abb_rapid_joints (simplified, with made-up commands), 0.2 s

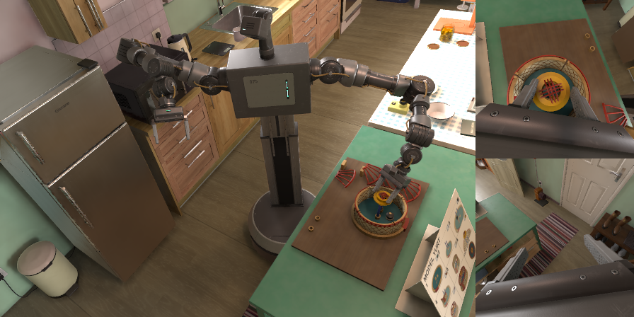R joints 5 118 23 143 -52 -4 -46, 445 -385 537, 76 14 -64, 35 -91 21, 110. L joints 20 75 -33 100 -53 8 -132, 461 438 172, 34 -48 -81, -82 -57 -1, 64. Torso joints 898. Base. Camera 1461 110 1437, -69 -17 -70, -9 98 -15
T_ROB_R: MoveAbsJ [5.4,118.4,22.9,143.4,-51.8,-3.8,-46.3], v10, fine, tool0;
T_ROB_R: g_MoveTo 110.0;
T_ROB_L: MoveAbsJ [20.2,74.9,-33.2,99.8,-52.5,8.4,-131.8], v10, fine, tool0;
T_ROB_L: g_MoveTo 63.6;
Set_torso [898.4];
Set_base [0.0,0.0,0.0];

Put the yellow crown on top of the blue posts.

T_ROB_R: MoveAbsJ [5.4,118.5,22.9,143.4,-51.8,-3.9,-46.3], v10, fine, tool0;
T_ROB_L: MoveAbsJ [19.3,75.6,-33.2,102.3,-51.5,5.6,-131.1], v50, fine, tool0;
T_ROB_L: g_MoveTo 53.8;
Set_base [-0.1,0.0,0.0];
